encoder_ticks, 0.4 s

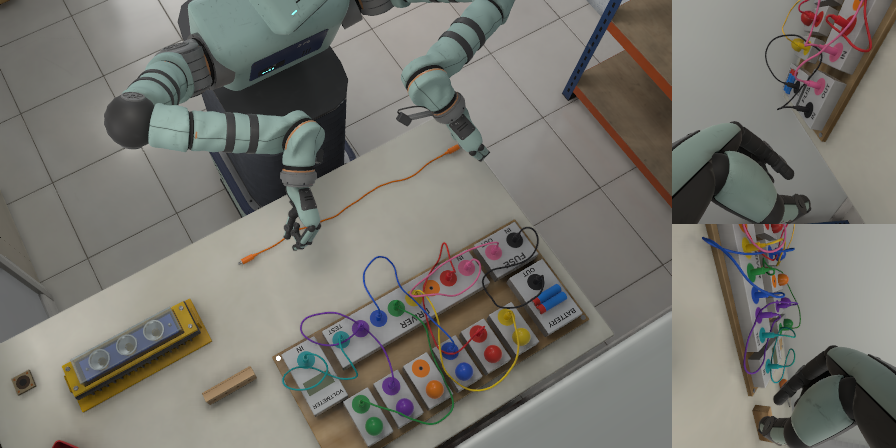R joints 153 65 -114 117 104 -105 96, 580 -208 976, 12 -60 -79, 99 7 10, 7, tips 13 25 104, 13 53 105, 5 36 61. L joints 135 67 -89 110 111 -119 105, 592 199 978, 4 42 -90, -99 -7 -8, 10, tips 13 -23 105, 13 -55 106, 5 -36 63. Torso joints 84. Base. Camera 1042 -359 2180, -34 18 -92, 49 87 -1
3792,2783,755,3377,3236,848,3144,7,13,25,104,13,53,105,5,36,61,3583,2813,1037,3302,3311,696,3238,10,13,-23,105,13,-55,106,5,-36,63,84,0,0,2048

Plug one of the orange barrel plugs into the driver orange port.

3767,2856,718,3529,3245,684,3265,10,13,23,105,13,55,105,5,36,62,3673,2751,883,3446,3409,542,3414,9,13,-23,105,13,-56,106,5,-36,63,84,0,0,2048
